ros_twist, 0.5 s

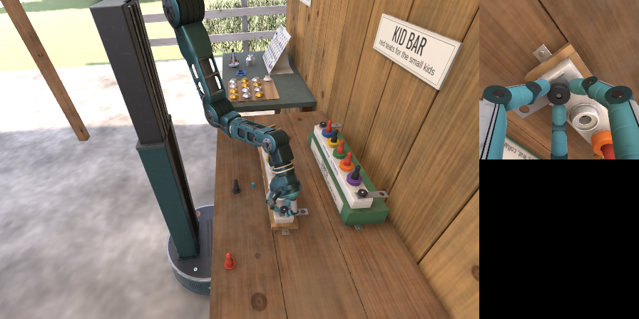R 330 -381 76, 1 0 -100, -32 95 0, 29, tips 0 -22 152, 19 11 152, -21 12 152. Base. Camera 155 -908 747, 5 77 -64, 99 -11 -5

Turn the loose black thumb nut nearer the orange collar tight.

twist: {linear: {x: 0.000, y: 0.000, z: -0.001}, angular: {x: 0.01, y: 0.01, z: -0.19}}
gripper: {position: 0.008}
thumb: {thumb_x: 0.000, thumb_y: 0.032, thumb_z: -0.016}
index: {index_x: -0.038, index_y: -0.022, index_z: -0.024}
middle: {middle_x: 0.039, middle_y: -0.021, middle_z: -0.021}
cmd_vel: {linear: {x: 0.000, y: 0.000}, angular: {z: 0.000}}
